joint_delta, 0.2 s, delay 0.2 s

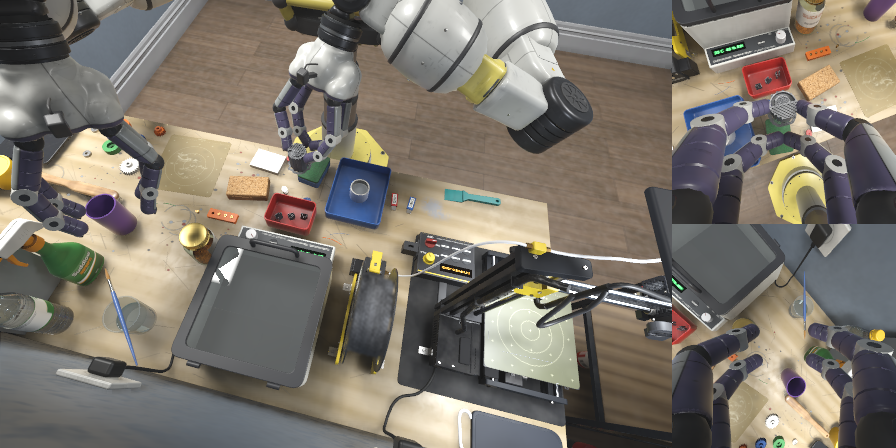R joints 88 30 -56 85 -113 102 -91, 894 -255 256, 41 9 -91, 68 -69 24, 80, tips 29 -53 235, 29 53 235, -29 52 235, -29 -52 235. L joints 84 24 -68 126 -112 100 -15, 590 14 142, 43 -22 -87, -36 -93 6, 36, tips 30 29 235, 29 -33 234, -29 -10 228, -29 9 228. Torso joints 426. Camera 1084 181 749, -44 -7 -90, -21 98 3

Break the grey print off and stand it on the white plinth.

R500501501502499499501500t500500500i500500500m500500500r500500500 L533432432496471480568485t500471488i500539485m500518491r500482491 T499
